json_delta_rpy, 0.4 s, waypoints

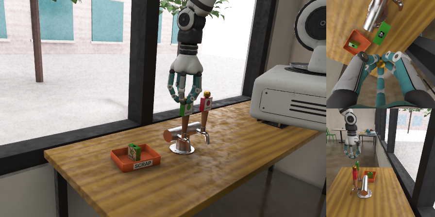R 426 -78 252, 0 0 -100, -76 65 0, 20, tips 0 -17 146, 17 -5 146, 12 15 146, -10 15 146, -16 -5 146. Base. Camera 86 707 464, 45 -85 -28, -87 -48 7

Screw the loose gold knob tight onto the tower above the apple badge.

{"arm": {"position": {"x": 12.6, "y": -60.6, "z": 20.5}, "rotation": {"roll": -0.2, "pitch": 0.5, "yaw": 8.5}, "grip": 0.03, "thumb": {"thumb_x": 0.0, "thumb_y": 15.4, "thumb_z": -9.1}, "index": {"index_x": -20.9, "index_y": 5.2, "index_z": -12.2}, "middle": {"middle_x": -14.6, "middle_y": -17.8, "middle_z": -14.0}, "ring": {"ring_x": 13.2, "ring_y": -19.2, "ring_z": -14.1}, "little": {"little_x": 20.2, "little_y": 8.6, "little_z": -13.0}}, "base": {"forward": -0.3, "left": -0.7, "turn_left": 0.0}}
